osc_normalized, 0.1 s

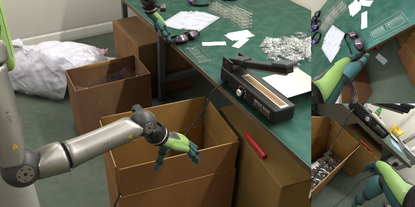R 498 -250 698, 0 0 -100, 100 0 0, 96, tips 15 -12 123, 21 106 124, 4 106 125, -13 107 122, -28 104 102. L 691 389 787, -39 -2 -92, -89 -24 38, 37, tips 68 -88 86, 33 -135 105, 6 -145 111, -21 -136 106, -46 -114 94. Camera 105 -1073 1555, 31 76 -57, 92 -39 -2

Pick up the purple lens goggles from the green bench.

[0.000, 0.000, 0.000, 0.000, 0.000, 0.000, -1.00, 0.000, 0.000, 0.000, 0.000, 0.000, 0.000, 0.000, 0.000, 0.000, 0.000, 0.000, 0.000, 0.000, 0.000, 0.000, -0.045, -0.017, 0.003, -0.006, 0.054, -0.004, 0.23, 0.000, 0.000, 0.000, 0.000, 0.000, 0.000, 0.000, 0.000, 0.000, 0.000, 0.000, 0.000, 0.000, 0.000, 0.000]
